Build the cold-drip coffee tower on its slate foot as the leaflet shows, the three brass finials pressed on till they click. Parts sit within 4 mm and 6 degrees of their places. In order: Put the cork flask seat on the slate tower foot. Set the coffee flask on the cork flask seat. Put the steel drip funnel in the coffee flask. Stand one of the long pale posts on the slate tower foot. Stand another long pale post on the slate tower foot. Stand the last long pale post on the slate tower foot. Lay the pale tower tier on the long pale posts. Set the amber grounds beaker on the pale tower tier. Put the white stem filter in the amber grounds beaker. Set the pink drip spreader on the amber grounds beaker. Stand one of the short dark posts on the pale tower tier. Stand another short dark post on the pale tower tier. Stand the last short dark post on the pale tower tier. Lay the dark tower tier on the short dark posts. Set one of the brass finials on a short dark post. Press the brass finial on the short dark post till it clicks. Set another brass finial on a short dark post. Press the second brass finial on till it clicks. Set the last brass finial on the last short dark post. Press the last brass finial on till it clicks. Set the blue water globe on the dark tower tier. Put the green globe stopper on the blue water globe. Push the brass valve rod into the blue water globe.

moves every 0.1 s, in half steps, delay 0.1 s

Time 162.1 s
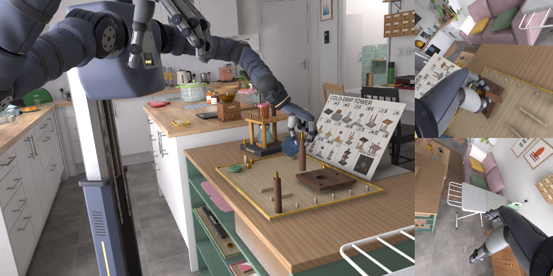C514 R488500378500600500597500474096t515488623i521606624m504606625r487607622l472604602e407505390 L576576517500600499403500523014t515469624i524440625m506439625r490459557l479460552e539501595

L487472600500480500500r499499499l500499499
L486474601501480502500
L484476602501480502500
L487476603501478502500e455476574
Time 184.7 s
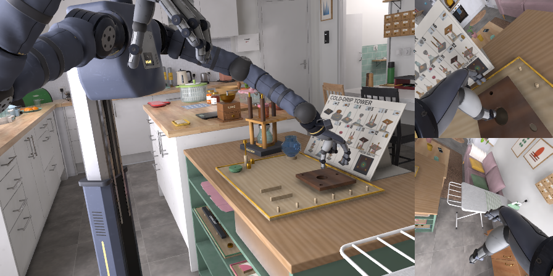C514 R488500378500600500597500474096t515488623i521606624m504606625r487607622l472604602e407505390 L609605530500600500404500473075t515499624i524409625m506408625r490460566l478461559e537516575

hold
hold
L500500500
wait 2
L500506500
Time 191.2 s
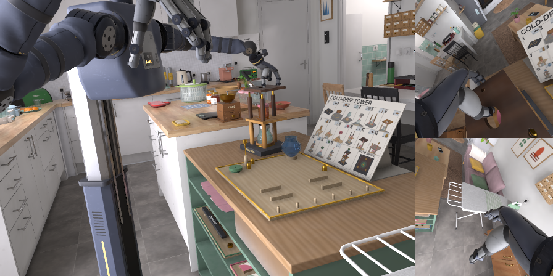C514 R488500378500600500597500474096t515488623i521606624m504606625r487607622l472604602e407505390 L582546665501600500410501456060t516491624i524416625m506416625r490458556l478459551e480481653

hold
L500498500
hold
L500498500
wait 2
L500502500497500503500
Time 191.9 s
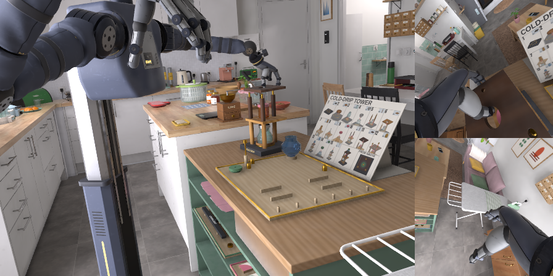C514 R488500378500600500597500474096t515488623i521606624m504606625r487607622l472604602e407505390 L582546665501600500410501456060t516491624i524416625m506416625r490458556l478459551e480481653

L500508500495502504500
L500510500
L500508500
L499506498
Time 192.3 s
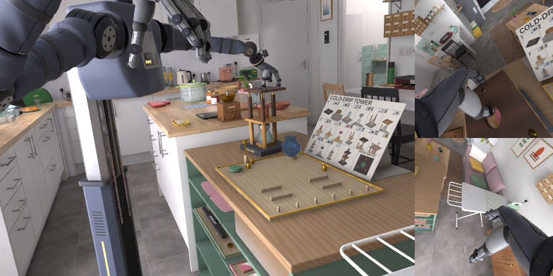C514 R488500378500600500597500474096t515488623i521606624m504606625r487607622l472604602e407505390 L582547665499600498410499457060t516491624i524416625m506416625r490458556l478459551e481481653

L499506498
L499508498
L500508500
hold
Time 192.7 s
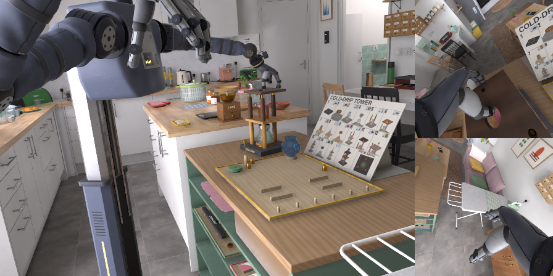C514 R488500378500600500597500474096t515488623i521606624m504606625r487607622l472604602e407505390 L582549665499600499410499457060t516491624i524416625m506416625r490458556l478459551e481481653

L500500500
hold
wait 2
L498502501
L498508501
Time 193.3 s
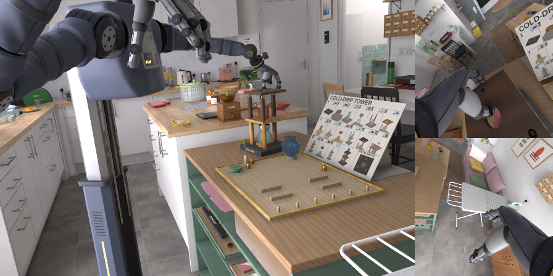C514 R488500378500600500597500474096t515488623i521606624m504606625r487607622l472604602e407505390 L582550665499600499410499457060t516491624i524416625m506416625r490458556l478459551e482481653

L499514498
L500514497
L500512500
L500510500
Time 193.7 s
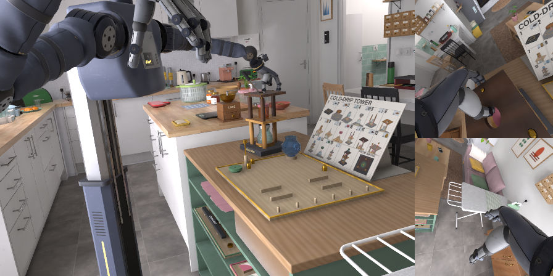C514 R488500378500600500597500474096t515488623i521606624m504606625r487607622l472604602e407505390 L582552665499600498410499457060t516491624i524416625m506416625r490458556l478459551e482481653

hold
hold
hold
Lt501491500i500505500m500504500
Lt500501500i500501500m500501500
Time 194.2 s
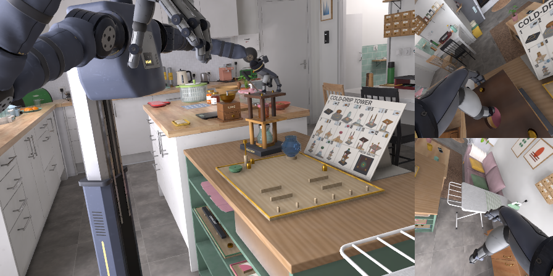C514 R488500378500600500597500474096t515488623i521606624m504606625r487607622l472604602e407505390 L582554665499600499410499457060t516491624i524416625m506416625r490458556l478459551e483481653

L500498500t500502500i500498500m500499500
L500496500t500502500i500497500m500497500
Lt500503500i500496500m500496500
L499496498t500504500i500495500m500495500r500501502l500501501
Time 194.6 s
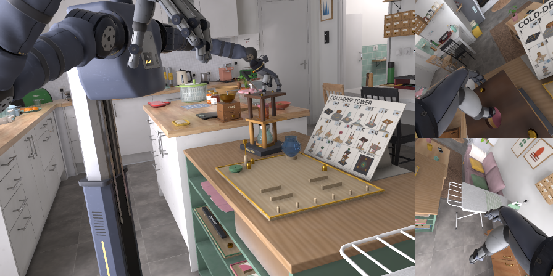C514 R488500378500600500597500474096t515488623i521606624m504606625r487607622l472604602e407505390 L582553665499600499410499457065t516494624i524414625m506414626r490458556l478459551e483481653

L499490498r500503503l501503503
L500480500r500501506l501502505
L500466500r500501504
L498456501t499500500r500500503
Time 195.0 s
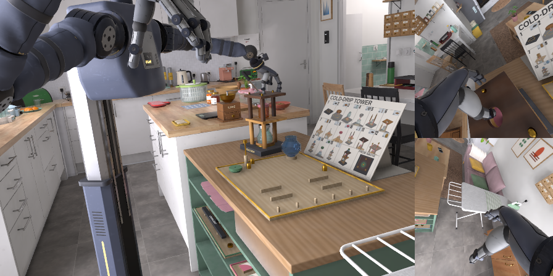C514 R488500378500600500597500474096t515488623i521606624m504606625r487607622l472604602e407505390 L582550665499600499410499457073t515497624i524410625m506410626r490460561l479461555e482481653

L498462501r500500502l500500502
L500474500t500499500r500500502
L502488499r500500502l500500502
Lr500500502
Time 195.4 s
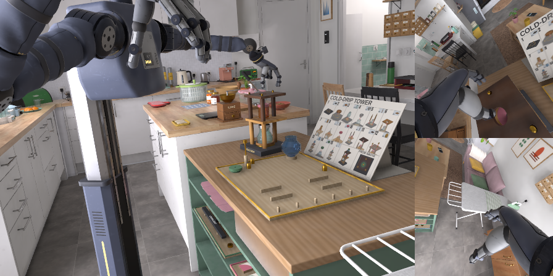C514 R488500378500600500597500474096t515488623i521606624m504606625r487607622l472604602e407505390 L581543665499600498410499457072t515497624i524410625m506410626r490460564l479461557e480481653

L500500500r500500502l500500502
hold
hold
Lt500502500i499498500m500505499
Lt500506500i496492500m499523491
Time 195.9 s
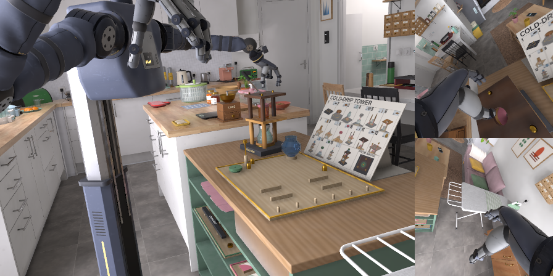C514 R488500378500600500597500474096t515488623i521606624m504606625r487607622l472604602e407505390 L581543665499600498410499457072t515497624i524410625m506410625r490460566l478461559e480481653

Lt500512499i494488499m499542469
Lt500513499i493489499m500538455
Li495493499m501521464
Lt500504499
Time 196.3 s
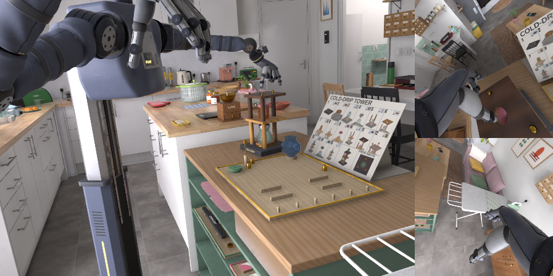C514 R488500378500600500597500474096t515488623i521606624m504606625r487607622l472604602e407505390 L581543665499600498410499457070t515510624i517396624m506454587r490460566l478461559e480481653

Lm500502493
Lm500500495
Lm500500497
hold
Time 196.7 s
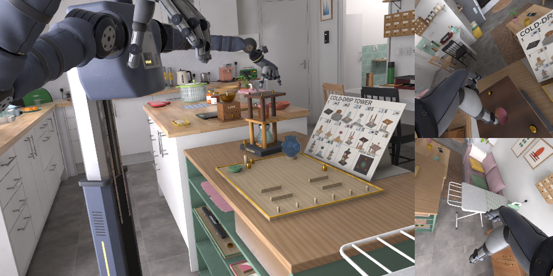C514 R488500378500600500597500474096t515488623i521606624m504606625r487607622l472604602e407505390 L581543665499600498410499457070t515512623i515396624m506457575r490460566l478461559e480481653

L502496499t500488502i500507501
L502488493t500483502i500512501
L506484482t500484501i500511500
L510490463t500489500i500506499
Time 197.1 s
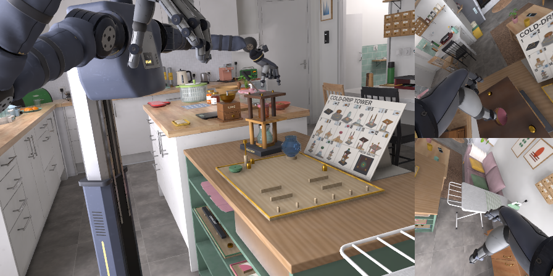C514 R488500378500600500597500474096t515488623i521606624m504606625r487607622l472604602e407505390 L582541664499600498410499457052t515499625i515407627m506457575r490460566l478461559e480481653

L517502439500502500500t500489499i500508499
L522518421500506500500t500486500i500512500
L525530411500510500500t500488500i500512500
L525538408500512500500t500496500i500511500
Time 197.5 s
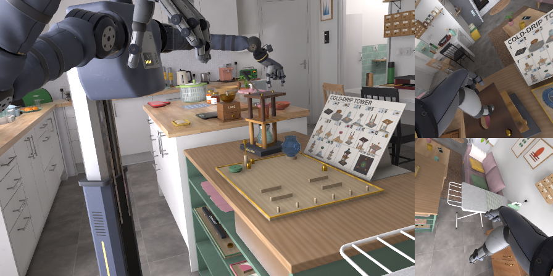C514 R488500378500600500597500474096t515488623i521606624m504606625r487607622l472604602e407505390 L586543650499600499408499460032t515484624i515419625m506457575r490460566l478461559e484481652

L526542410500512500500t500495499i500507499m500500499
L525546411500512500500t500502500i500501500m501500500
L523546410500514500500t500501500i500501500e550506479
L525548411502516499500t501489498i501514498m500500499r500500499l501500499e553506476
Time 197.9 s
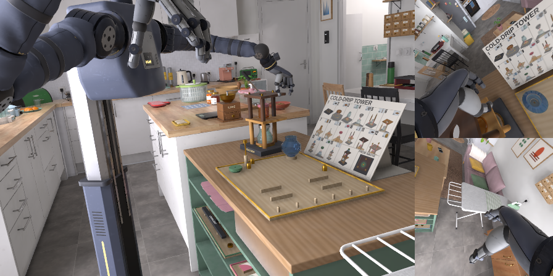C514 R488500378500600500597500474096t515488623i521606624m504606625r487607622l472604602e407505390 L591553630499600499405499469024t515480624i515426625m506457574r490460566l478461559e493483649

L525550411500516497500t500499500i500501500m499500500r500500501l501500500e553508473
L524550414499516498500t500493499i500505499m499500499r500500499
L524548414500516500500t499504501i499494501m500500501r500500501
L524552414500516500500t500503501
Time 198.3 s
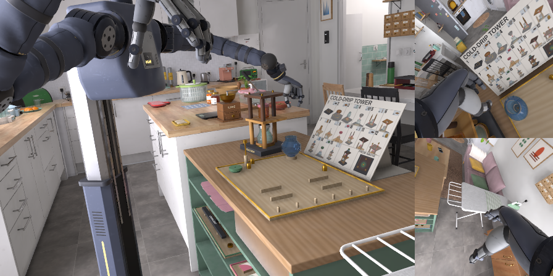C514 R488500378500600500597500474096t515488623i521606624m504606625r487607622l472604602e407505390 L597563611500600499402499480016t515475623i516432625m506457574r490460566l479461559e505485643

L524554414500516500500
L523554415500514500500
L523554415500514497500
L523556415500514497500e547530444
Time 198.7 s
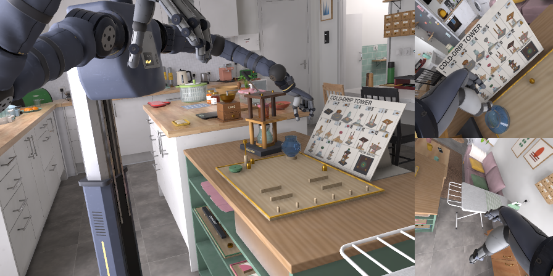C514 R488500378500600500597500474096t515488623i521606624m504606625r487607622l472604602e407505390 L602575592499600499400499492021t515479625i515428625m506457575r490460566l479461559e517491634

L523558418500514500500e548528439
L521560419500514500500
L521564422502512499500
L520566428500510497500
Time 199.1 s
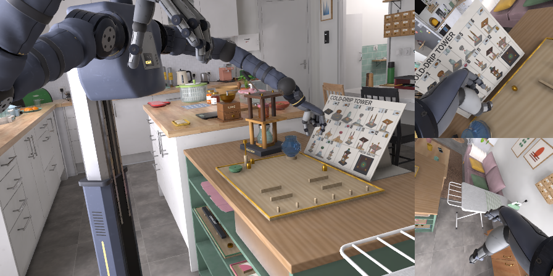C514 R488500378500600500597500474096t515488623i521606624m504606625r487607622l472604602e407505389 L607588574499600500400499502022t515479625i515428625m506457575r490460566l479461559e527498620

L517566436499508498500
L513562453
L508552469500502500500
L503538485
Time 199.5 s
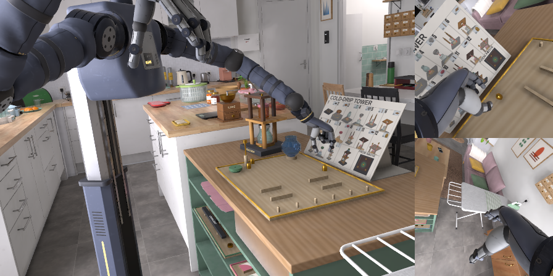C514 R488500378500600500597500474096t515488623i521606624m504606625r487607622l472604602e407505389 L611602562500600500400500507022t515479625i515428625m506457575r490460566l479461559e533508606

L502524493
hold
hold
hold
